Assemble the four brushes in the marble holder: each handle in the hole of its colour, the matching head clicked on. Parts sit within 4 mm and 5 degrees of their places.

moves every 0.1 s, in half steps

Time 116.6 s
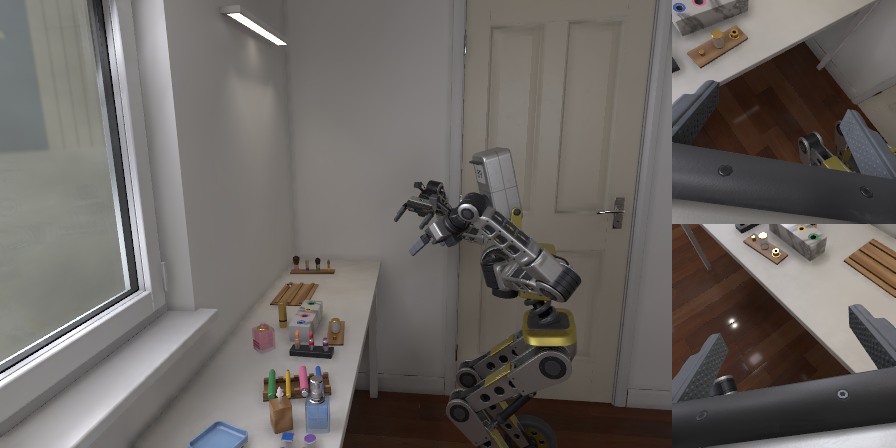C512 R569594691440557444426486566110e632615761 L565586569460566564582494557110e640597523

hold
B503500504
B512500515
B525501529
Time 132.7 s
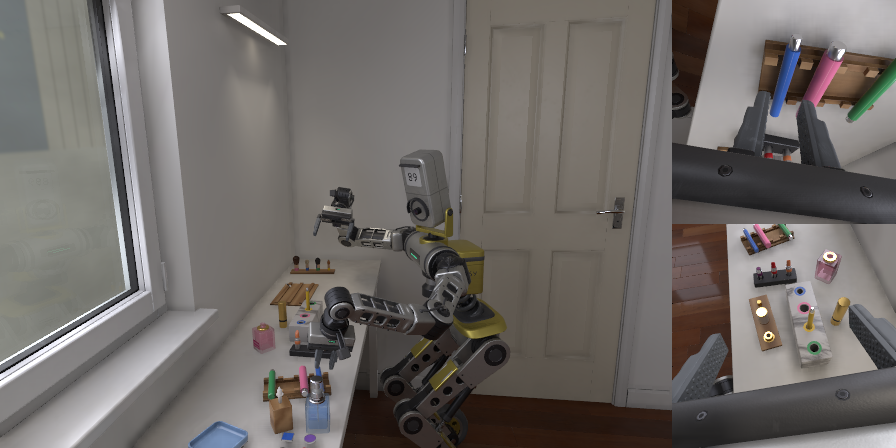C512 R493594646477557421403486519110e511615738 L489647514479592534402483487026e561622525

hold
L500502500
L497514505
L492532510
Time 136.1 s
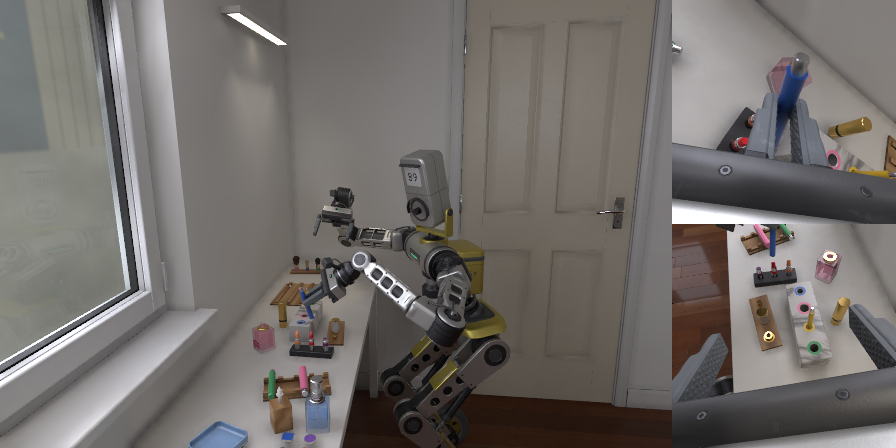C512 R493594646477557421403486519110e511615738 L473624568416554508491472596013e569626523

L478500582460542537500
L472516585464538534500
L468530584469534531500e471530520
L471538559482522520500
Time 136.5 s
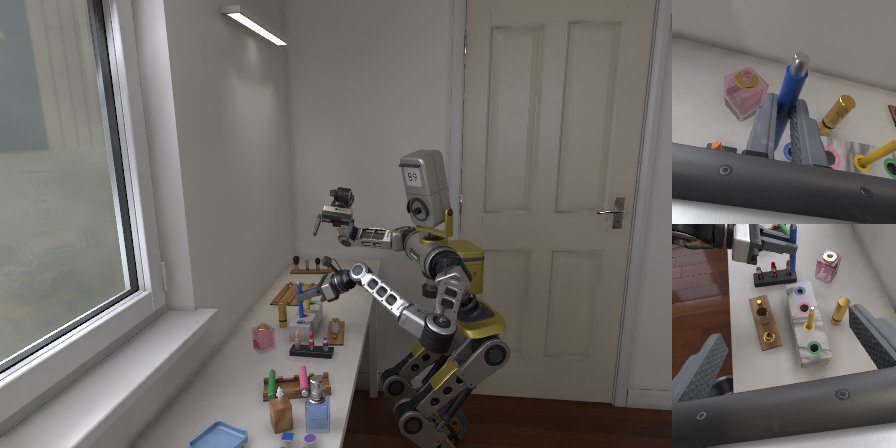C512 R493594646477557421403486519110e511615738 L467627583409538518518496598013e565632526

L480534531491510508500
L490522510
hold
hold
hold
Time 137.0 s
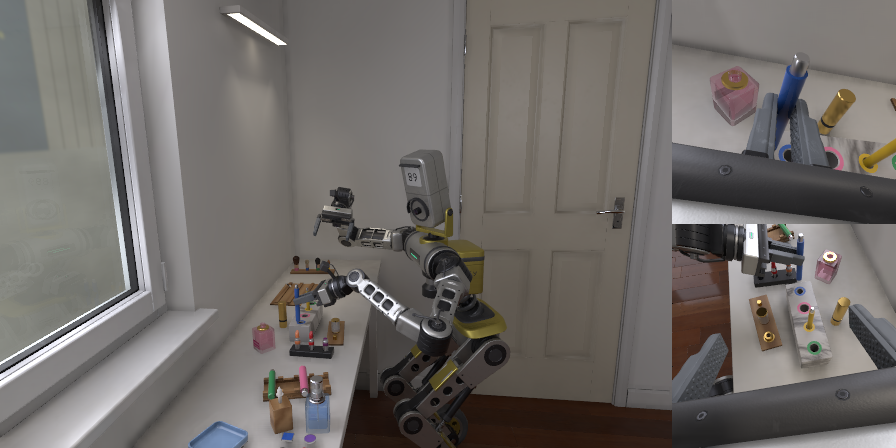C512 R493593646477557421403486519110e511615738 L465631588409536521523500597013e563635527

L502500512
L507502523
L508510531
L507516527
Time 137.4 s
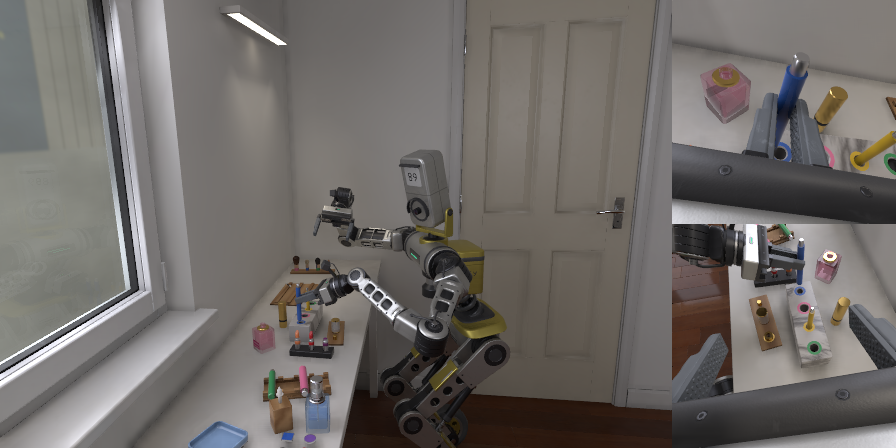C512 R493594646477557421403486519110e511615738 L466632591409536521522500597013e561636529

L504518518
L501516506
L500522502
L500528500
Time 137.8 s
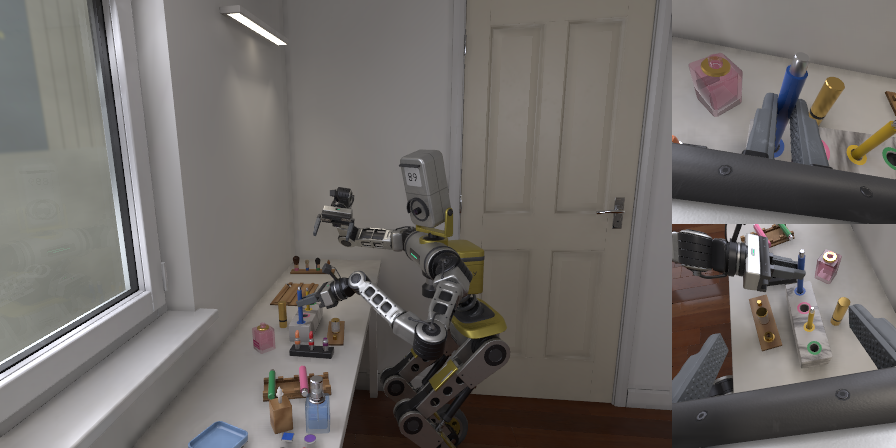C512 R493594646477557421403486519110e511615738 L466636594409536521523500597013e560639530

L500542500
L500550498
L500542500
L500526500e508506498
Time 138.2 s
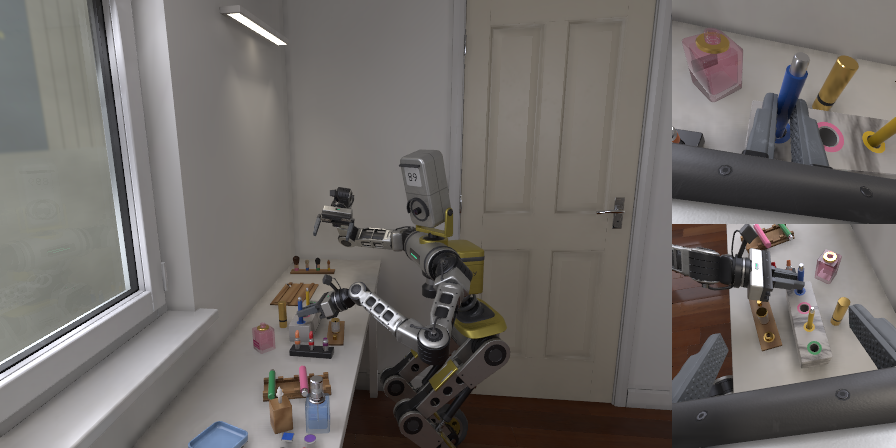C512 R493594646477557421403486519110e511615738 L466645594409536521523500597013e563643530

Le502498498
hold
hold
hold
L502502500500500500516
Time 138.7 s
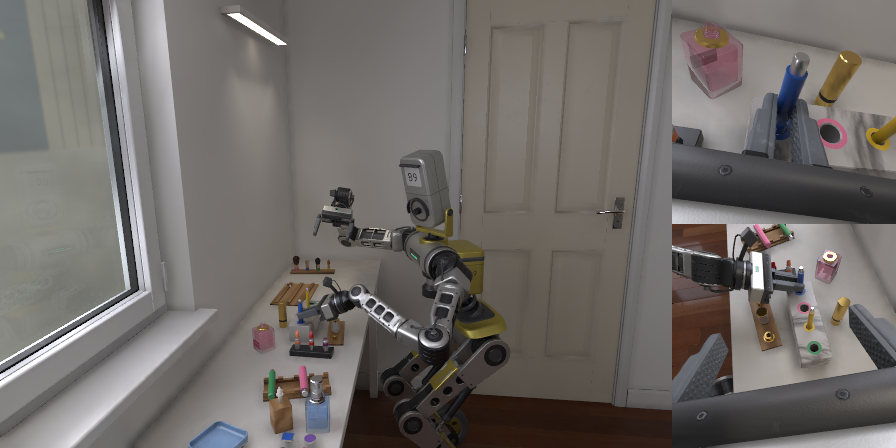C512 R493594646477557421403486519110e511615738 L466646594409536521523500597013e563643530

L500500500
L500498500
hold
hold
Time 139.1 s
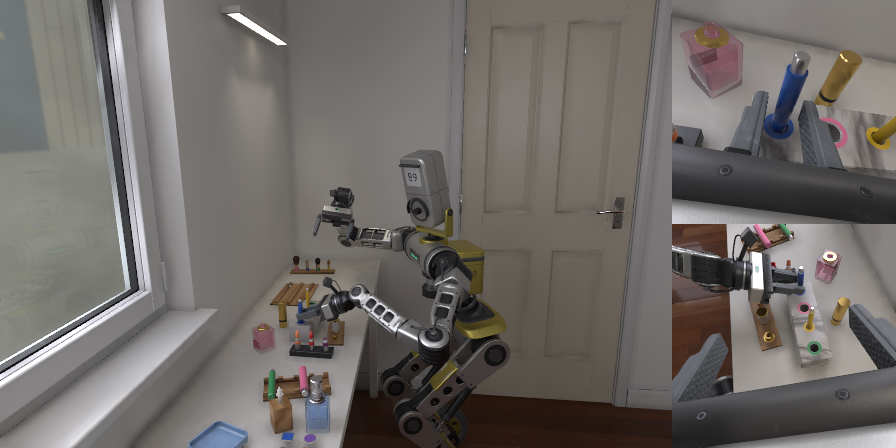C512 R493594646477557421403486519110e511615738 L466646594409536521523500597029e563643530

hold
hold
hold
hold
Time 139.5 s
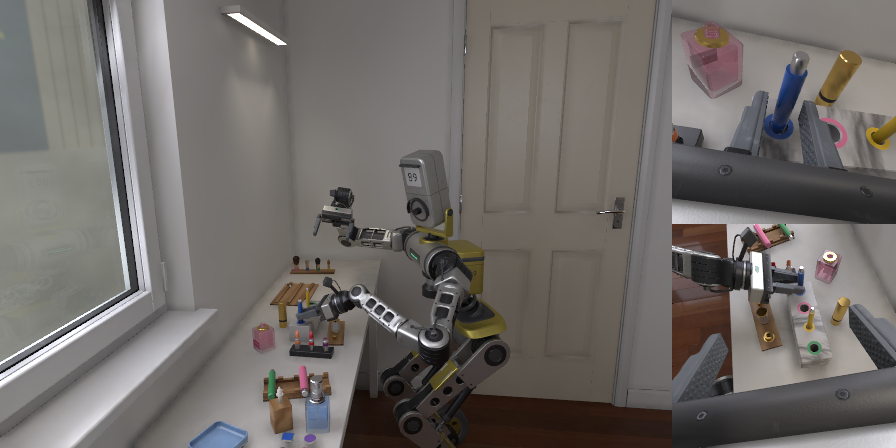C512 R493594646477557421403486519110e511615738 L466646594409536521523500597029e563643530

hold
hold
L513494495
L527484491502498500500
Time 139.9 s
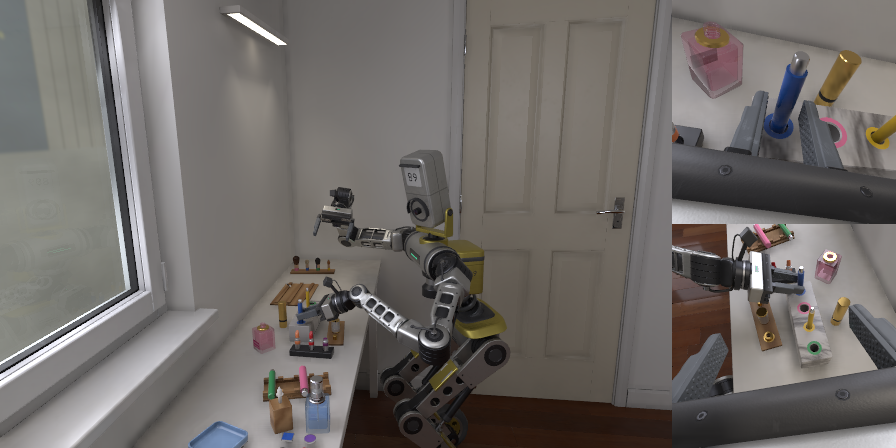C512 R493594646477557421403486519110e511615738 L467646594409536521523500597029e564642530

L534470477505494497500
L535462460511488492500
L532460436523478483500
L527464421536466476500
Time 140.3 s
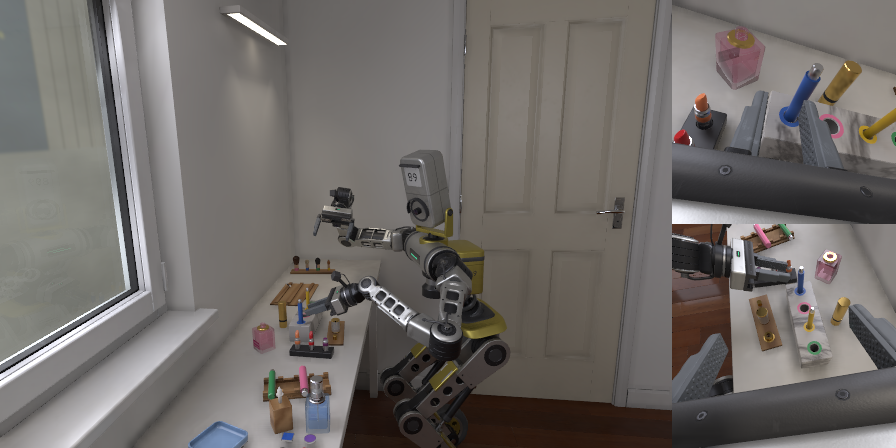C512 R493594646477557421403486519110e511615738 L474639585410540516513490599029e571636525

L519472414541460471500e529456480
L516482415543458471500
L512490416543456471500
L512494418543456469500
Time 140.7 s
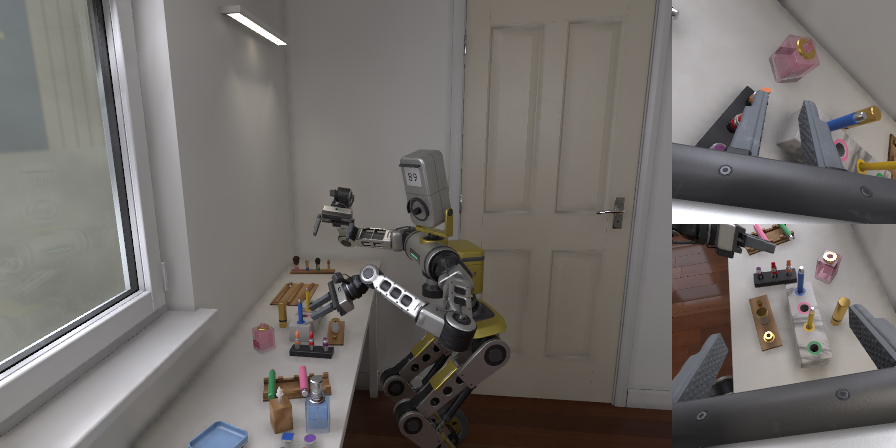C512 R493594646477557421403486519110e511615738 L478634567416555504478460589029e576628521

L510498418543458469500
L510502418543458471500
L508506417543458471500
L508508419543458471500
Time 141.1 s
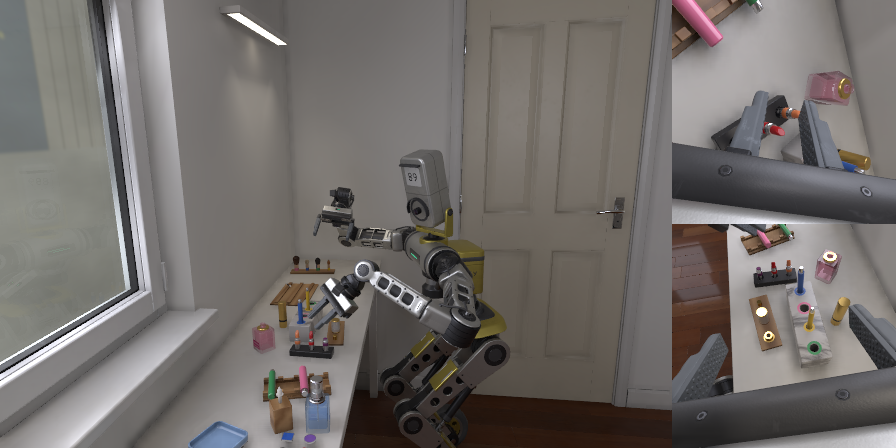C512 R493594646477557421403486519110e511615738 L480634550430571500444444561029e578625520

L507512421543456471500
L507516421543456469500
L505518424543458469500
L505522424541460471500
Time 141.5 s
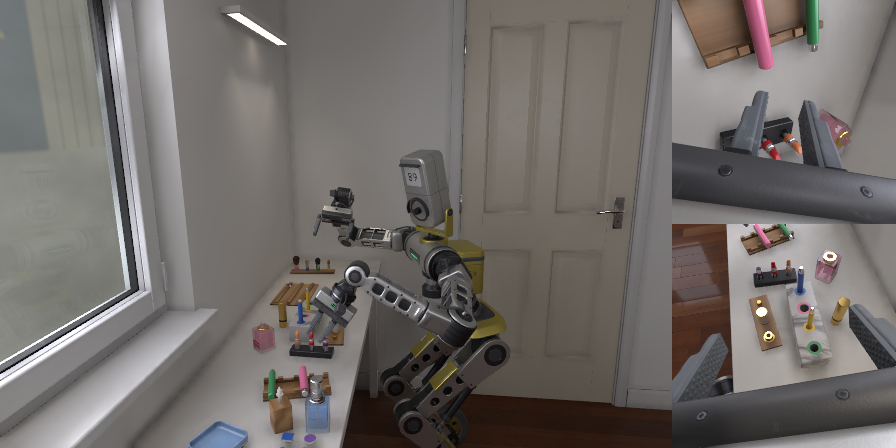C512 R493594646477557421403486519110e511615738 L482637533447584507418446520029e574625521

L504530418536462474500
L501538414530468478500
L497538435520480486500
L494530462507490494500
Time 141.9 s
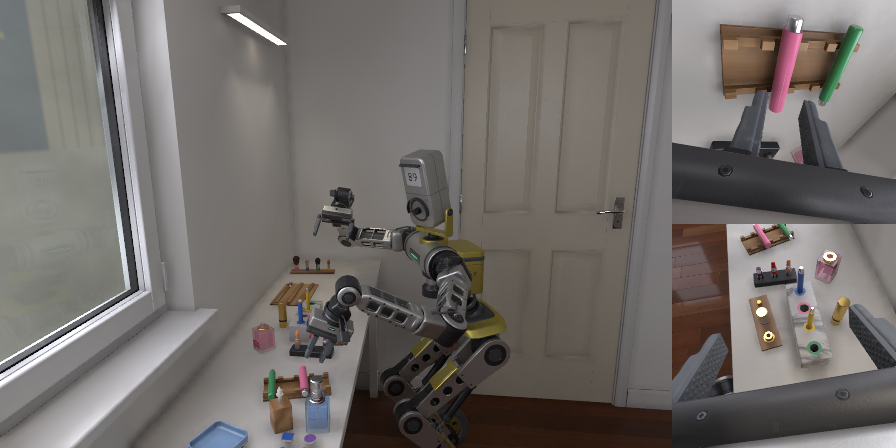C512 R493594646477557421403486519110e511615738 L482644517458589516409459490029e569626523

L496516482
hold
hold
L500500500
L498502500
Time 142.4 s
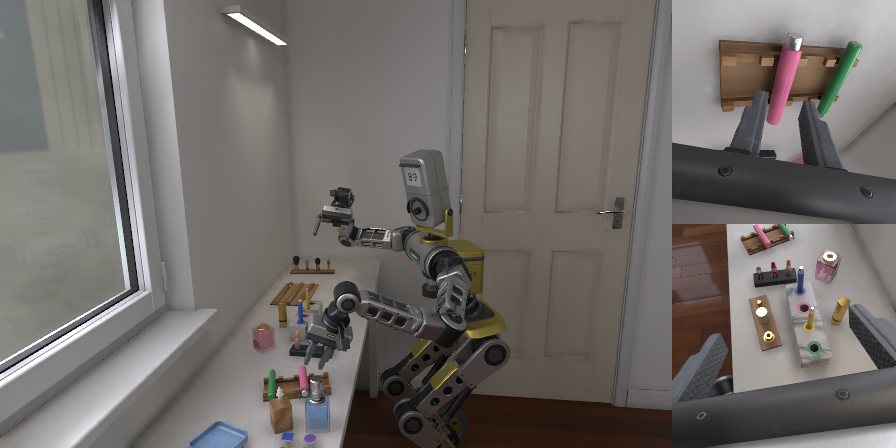C512 R493594646477557421403486519110e511615738 L482646515458589515409459488029e569626523

L492516502
L485534505
L475554509
L472562512
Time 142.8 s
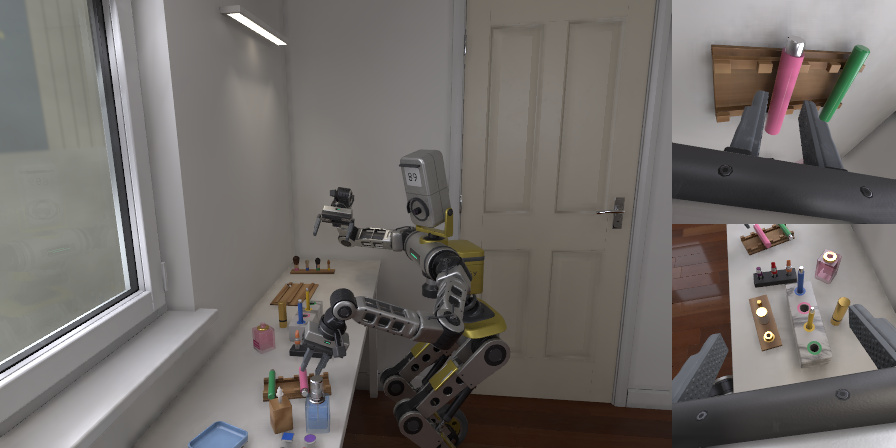C512 R493594646477557421403486519110e511615738 L479653516458589515409460488029e568628524

L475552509
L485534505
L493516504500500502500
hold
